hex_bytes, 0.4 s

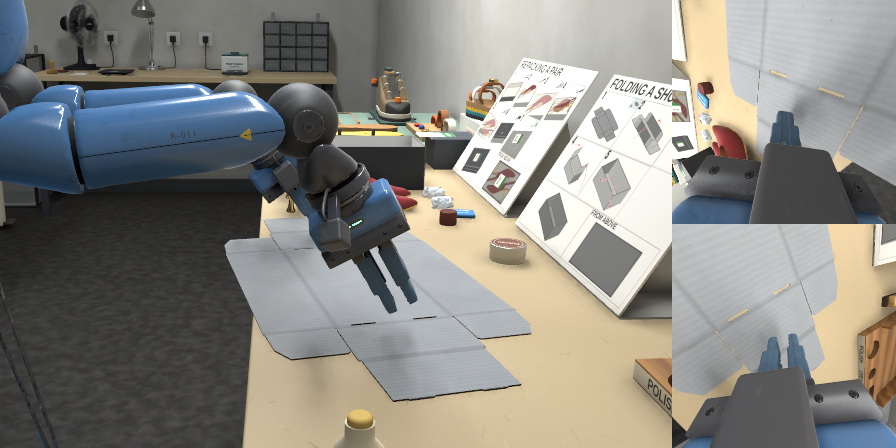R 73 299 784, 48 87 13, 88 -48 0, 14. L -27 321 1177, 55 82 16, -79 57 -22, 0. Camera 1158, 0 27 96, 100 -2 0

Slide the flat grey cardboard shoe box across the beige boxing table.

8427E8912718821545FFF800800800800800800FFF
